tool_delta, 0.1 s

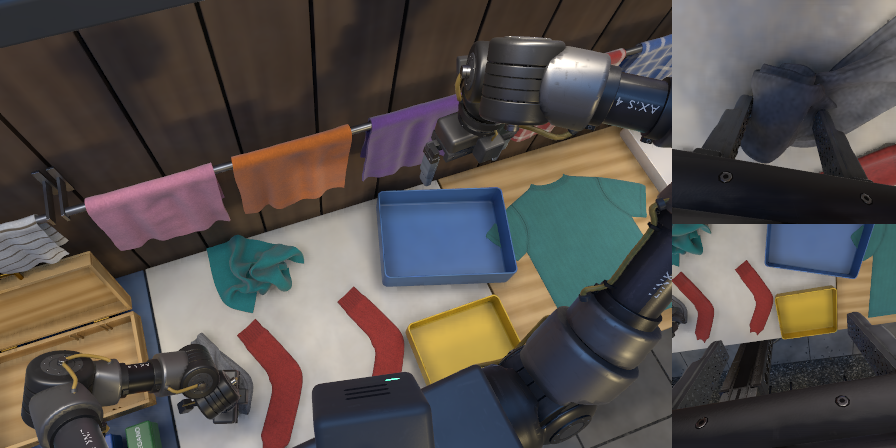R 199 677 414, 0 100 0, 92 0 39, 110. L -237 1266 118, 0 100 6, -2 -6 100, 57. Camera 1284, 0 91 42, 100 0 0

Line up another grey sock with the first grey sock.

R500500500 L500496500499500500493
